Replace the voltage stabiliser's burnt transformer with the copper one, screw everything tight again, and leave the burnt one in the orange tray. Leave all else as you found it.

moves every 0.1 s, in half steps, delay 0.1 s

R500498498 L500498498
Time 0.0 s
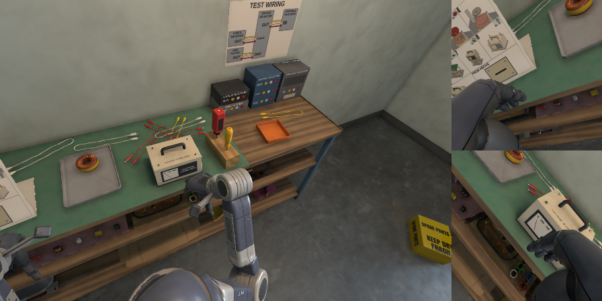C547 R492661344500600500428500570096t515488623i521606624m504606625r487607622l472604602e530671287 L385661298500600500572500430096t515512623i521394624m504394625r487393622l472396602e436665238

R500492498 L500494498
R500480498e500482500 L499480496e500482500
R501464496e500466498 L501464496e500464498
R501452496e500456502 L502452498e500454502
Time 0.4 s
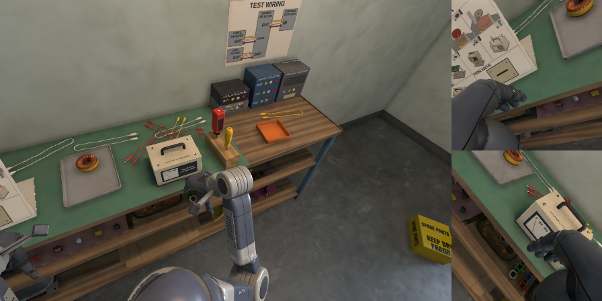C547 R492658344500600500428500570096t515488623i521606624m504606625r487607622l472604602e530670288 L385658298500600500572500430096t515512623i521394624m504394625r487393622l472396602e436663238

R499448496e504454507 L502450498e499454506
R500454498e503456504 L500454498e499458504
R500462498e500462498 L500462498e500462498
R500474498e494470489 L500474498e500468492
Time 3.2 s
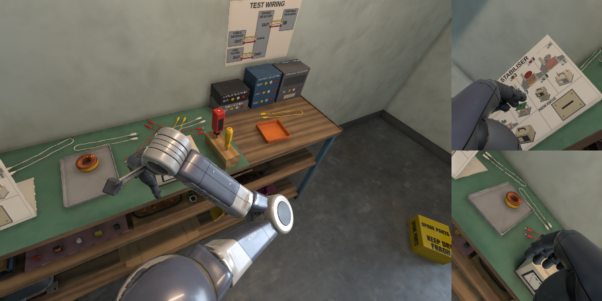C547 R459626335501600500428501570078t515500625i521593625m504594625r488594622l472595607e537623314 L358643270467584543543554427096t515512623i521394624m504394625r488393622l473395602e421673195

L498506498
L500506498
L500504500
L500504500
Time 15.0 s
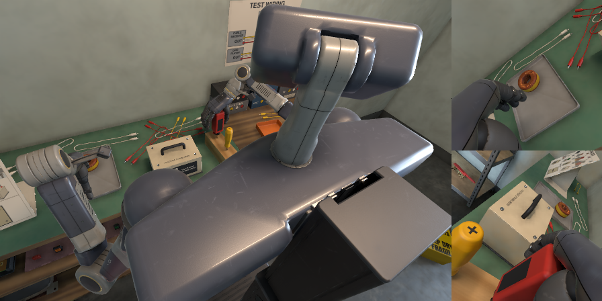C547 R504658437494600495415492447078t515500624i521593625m504594625r488594622l472595607e587632415 L409642347500600501549500413096t515512623i521394624m504394625r488393622l472395602e436658292

Rt500503500i500494500m500495500r500495500l500496501
Rt500498500i500494500m500495500r500495500l500497501
Ri500494500m500495500r500495500l500492501
Ri500495500m500495500r500495500l500492501
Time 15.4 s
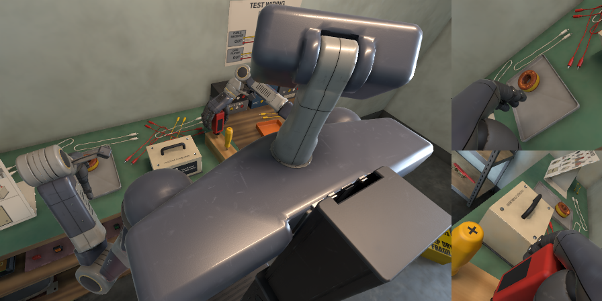C547 R504658437494600495415492447066t515505624i521586625m504588625r488588622l472591608e587632415 L409642347500600501549500413096t515512623i521394624m504394625r488393622l472395602e436658292

Ri500495500m500495500r500495500
Ri500495500m500495500r500495500l500495500
Ri500495500m500495500r500495500l500495500
Ri500495500m500495500r500495500
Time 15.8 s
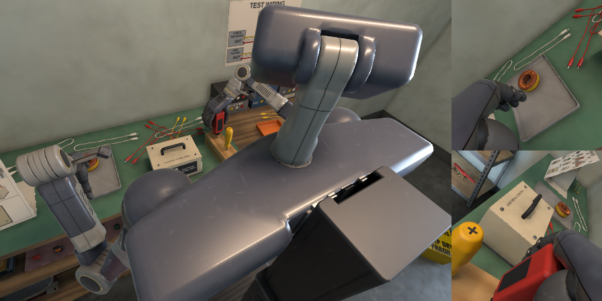C547 R504658437494600495415492447062t515503625i521579625m504581625r488582622l472582609e587632415 L409642347500600501549500413096t515512623i521394624m504394625r488393622l472395602e436658292

Ri500495500m500495500r500495500l500495500
Ri500495500m500495500r500495500l500495500
Ri500495500m500495500r500495500l500495500
Ri500495500m500495500r500495500l500495500
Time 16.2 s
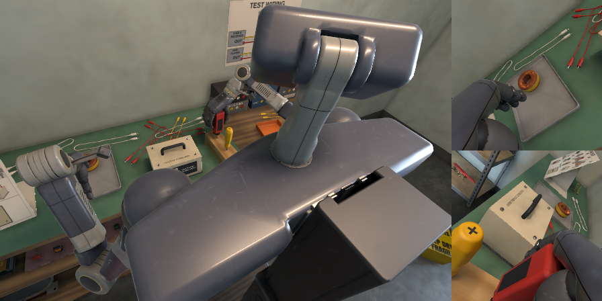C547 R504658437494600495415492447055t515503625i521572625m504574625r488575622l472575609e587632415 L409642347500600501549500413096t515512623i521394624m504394625r488393622l472395602e436658292

Ri500495500m500495500r500495500l500495500
Ri500495500m500495500r500495500l500495500
Ri500501500m500495500r500495500l500495500
Rm500495500r500495500l500495500
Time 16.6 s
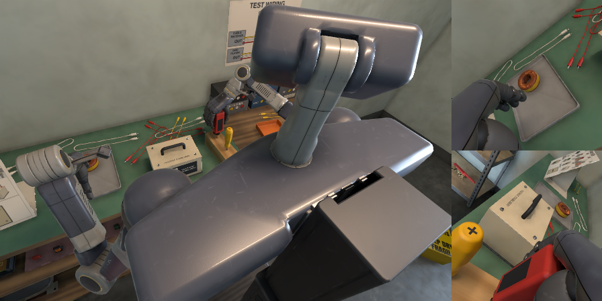C547 R504658437494600495415492447050t515503625i521568626m504569625r488569622l472569609e587632415 L409642347500600501549500413096t515512623i521394624m504394625r488393622l472395602e436658292

Rt500514500i500492498m500497499r500495500
Rt501529497i500485496m500494497
Rt502537494i499480494m500491496
Rt502527495i499480493m500489495
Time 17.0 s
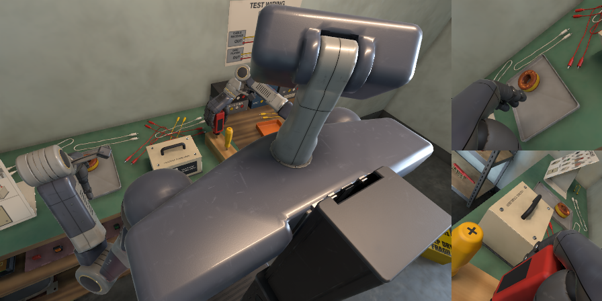C547 R504658437493600495415492447038t515514625i521567625m504567625r488563622l472564609e587632415 L409642347500600501549500413096t515512623i521394624m504394625r488393622l472395602e436658292

Rt502531492i499473491m501482494r500494500l500495500
Rt502532492r500492500l500492500
hold
hold
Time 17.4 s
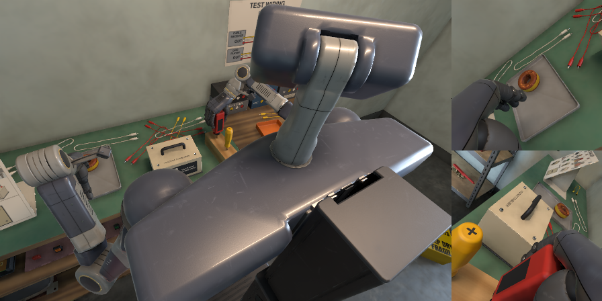C547 R503657437493600495415491447036t515514625i524565626m505566626r488555622l472557609e587632415 L409642347500600501549500413096t515512623i521394624m504394625r488393622l472395602e436658292

hold
R504476501
R504450501t504533491
R502436500
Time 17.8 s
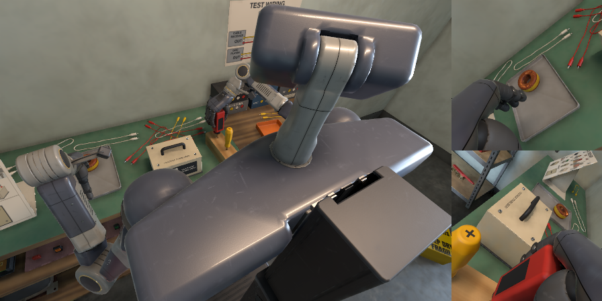C547 R504653437493600495415491448036t515514625i524564626m505565626r488554622l472556609e587630416 L409642348500600500549500413096t515512623i521394624m504394625r488393622l472395602e436658292

R502432498e495460517
R504418497e494452520
R502404498e486444521
R494398493e480440520
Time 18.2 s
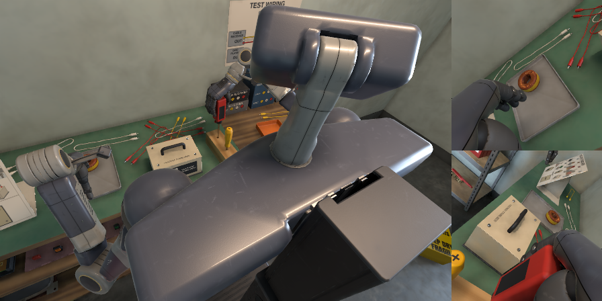C547 R504638437493600495415492448036t516513624i524563626m505564626r488554622l472556609e586624419 L409642347500600501549500413096t515512623i521394624m504394625r488393622l472395602e436658292

R482400483e473440518
R456418464t504535491m500485494e460450514
R435442452500502500500e453462509
R441470461500514500500
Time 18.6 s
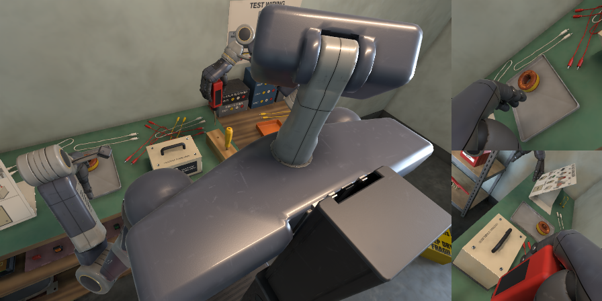C547 R497619432493600495415492448036t516513624i524563626m505564626r488554622l472556609e580611422 L409642347500600501549500413096t515512623i521394624m504394625r488393622l472395602e436658292

R461488477500528500500
R475496487500536500500
R478498490502538500500
R478498490502536500500t505535491i496476490
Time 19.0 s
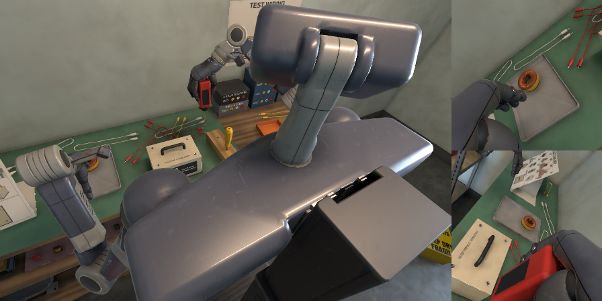C547 R488617428494600497406493467036t516513624i524563626m505564626r488554622l472556609e577609423 L409642347500600501549500413096t515512623i521394624m504394625r488393622l472395602e436658292

R476498491500536500500
R476500493500538500500
R476500493500538500500e502488502
R476500493500536500500e498482502
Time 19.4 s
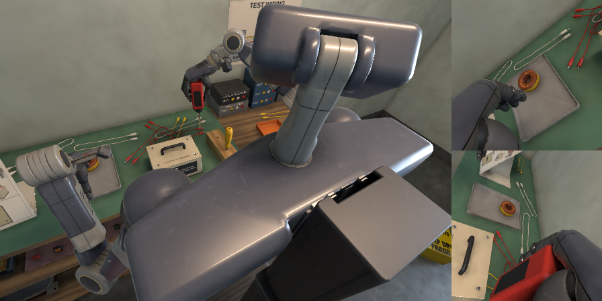C547 R482618426494600499400494494036t518512624i526563626m505564626r488554622l472556609e577608423 L409642347500600501549500413096t515512623i521394624m504394625r488393622l472395602e436658292

R476500493500536500500t503536491i494475490
R476500491502538500500
R474500491502538500500
R476500493500534500500t501536491i502476491
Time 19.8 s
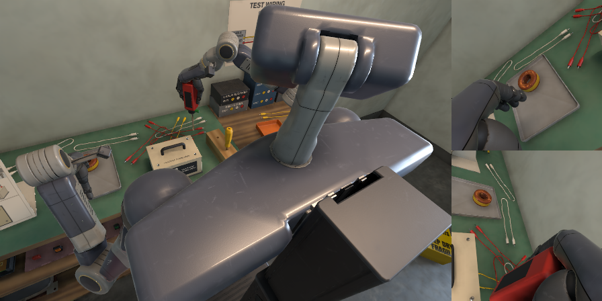C547 R476618425494600501403494523035t520513624i517563626m504562626r488554622l472556609e575604423 L409642347500600501549500413096t515512623i521394624m504394625r488393622l472395602e436658292

R480500492500530500500
R487498495500524500500t499536491
R491498496500518500500
Rt497536491r500501500
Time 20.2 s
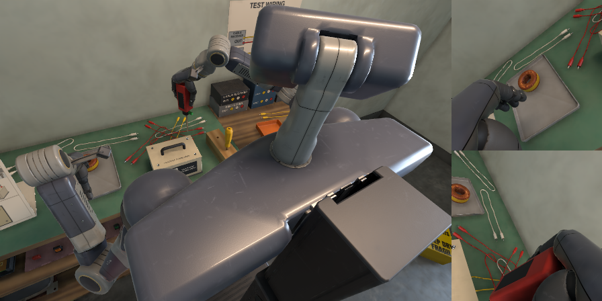C547 R472619424495600502410494542035t520513624i516564626m504562626r488554621l472556609e570601424 L409642347500600501549500413096t515512623i521394624m504394625r488393622l472395602e436658292

hold
R502496500
hold
R502500498502500502500t497536491
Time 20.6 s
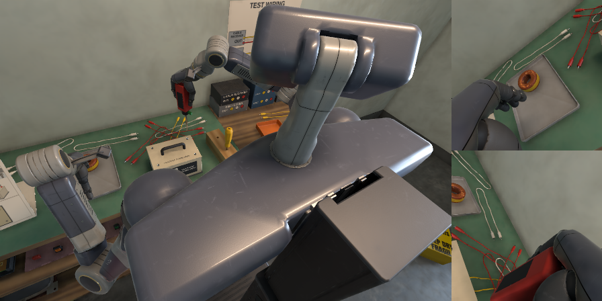C547 R471619424495600502411494544035t518513624i516564626m504562626r487555621l472556609e569601423 L409642347500600501549500413096t515512623i521394624m504394625r488393622l472395602e436658292

R502514498
R502530500504500501500e510516500
R502534502507500503500e512516500
R502526502e510514500
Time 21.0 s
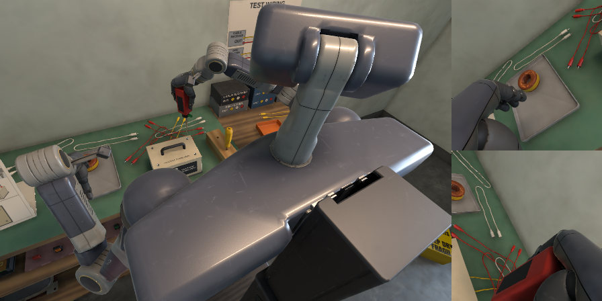C547 R471624424494600505411492544036t516513624i516563626m504563626r487555622l472556609e570603423 L409642347500600501548500413096t515512623i521394624m504394625r488393622l472395602e436658292

R502512500502500502500
hold
Rt498536491i503475490
R504498497
hold
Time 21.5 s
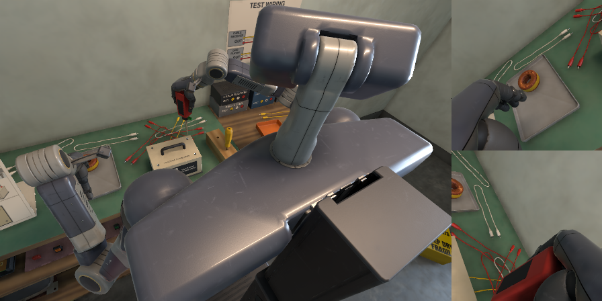C547 R471627425493600507411490544036t516513624i516563626m504563626r487555622l472556609e571604423 L409642347500600501549500413096t515512623i521394624m504394625r488393622l472395602e436658292

R503502493
R502508489t497536491m501486493
R502510491
R501510496
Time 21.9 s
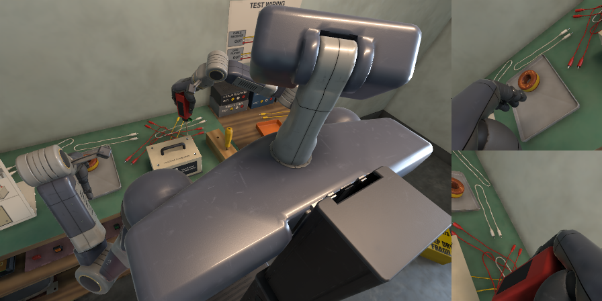C547 R471628424493600507411490544036t515512624i515563626m504563626r487555622l472556609e571605423 L409642347500600501549500413096t515512623i521394624m504394625r488393622l472395602e436658292

R502510500
R504510499
R504510499
R502508498
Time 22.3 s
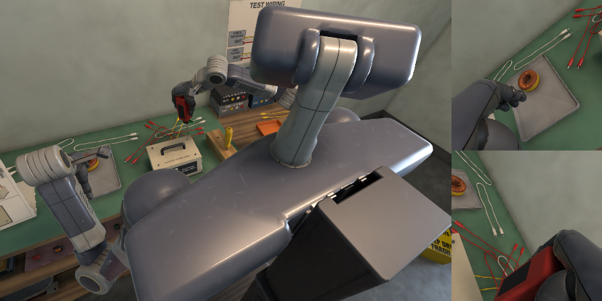C547 R471631423493600507411491544036t512512624i516563626m504563626r487556622l472556609e572608423 L409642347500600501549500413096t515512623i521394624m504394625r488393622l472395602e436658292

R502508498
R502512500
R504514499t502536491
R504516499
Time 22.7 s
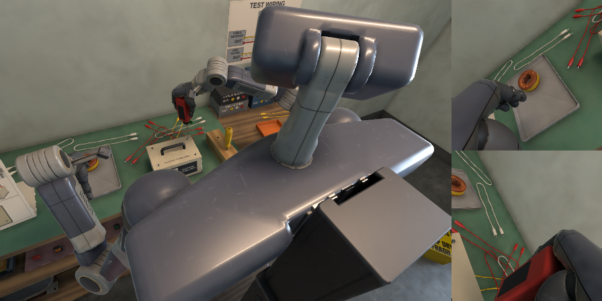C547 R471632423492599507411490544036t512512624i516563626m504563626r487556622l472556609e572608423 L409642347500600501549501413096t515512623i521394624m504394625r488393622l472395602e436658292

R504516501
hold
R504518501
hold
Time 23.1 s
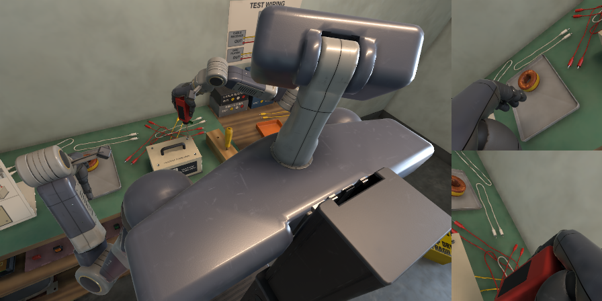C547 R470632423492599508411489544036t512512624i516563626m504563626r487556622l472556609e572608423 L409642347500600501549501413096t515512623i521394624m504394625r488393622l472395602e436658292

hold
R506518499
Rt503536492i503474490
hold
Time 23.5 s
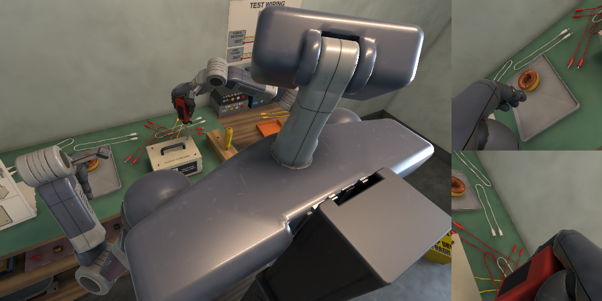C547 R470632423491599508411489544036t512513624i517563626m504564626r487556622l472556609e572608423 L409642347500600501549501413096t515512623i521394624m504394625r488393622l472395602e436658292

Rt503535492i499478491m500484493
Rt506535492i492485494m499481492
Rt508534493i493483494
Rt507534492i497478491m500482492
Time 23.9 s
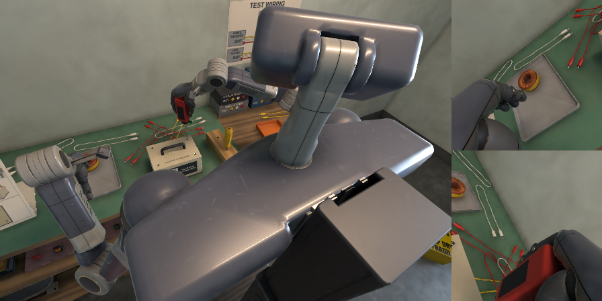C547 R470632423491599508411488544036t512514624i523564626m504565626r488555622l472556609e572609423 L409642347500600501549501413096t515512623i521394624m504394625r488393622l472395602e436658292

hold
Ri498476491
hold
R506518499
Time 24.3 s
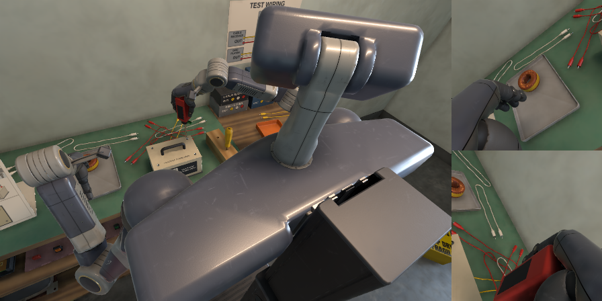C547 R470632423491599508411488544036t514514624i522565626m502565626r488554621l472556609e572609423 L409642347500600501549501413096t515512623i521394624m504394625r488393622l472395602e436658292

Ri496477491m502484493
R508520498
hold
hold
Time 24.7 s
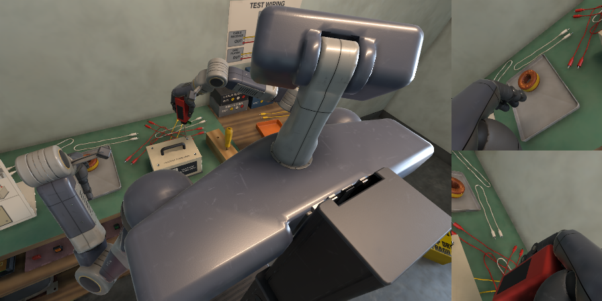C547 R470632423490599508411488544036t515514624i523565626m503565626r488555621l472556609e572609423 L409642347500600501549501413096t515512623i521394624m504394625r488393622l472395602e436658292

Ri497475490
hold
hold
hold
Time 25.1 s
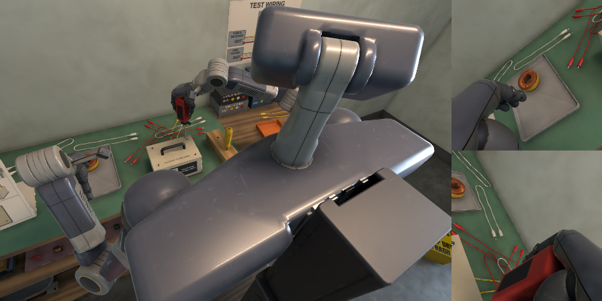C547 R470632423490599507411488544036t517514624i520565626m503564625r488554621l472556609e572609423 L409642347500600501549501413096t515512623i521394624m504394625r488393622l472395602e436658292

Ri500473490
Rt501535491i500476492m502487496
hold
hold
